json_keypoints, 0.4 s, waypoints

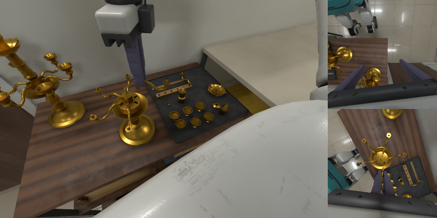R 399 -133 253, -1 -1 -100, 75 -66 0, 7. L 450 260 324, 0 0 -100, 0 100 0, 128. Base. Head -32 52. Camera 134 -40 475, 53 -33 -78, -53 -85 0
{"right": {"points": [400.3, -131.6, 372.5, 389.3, -124.2, 252.5, 409.5, -142.1, 252.6]}, "left": {"points": [449.7, 260.2, 443.7, 449.6, 334.2, 323.7, 449.8, 186.2, 323.7]}, "base": [0.0, 0.0, 0.000], "head": [-0.558, 0.901]}

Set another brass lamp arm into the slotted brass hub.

{"right": {"points": [393.1, -113.4, 355.0, 384.6, -106.6, 235.1, 397.3, -122.1, 235.0]}, "left": {"points": [449.8, 260.3, 443.6, 449.7, 334.2, 323.6, 450.0, 186.2, 323.6]}, "head": [-0.557, 0.900]}
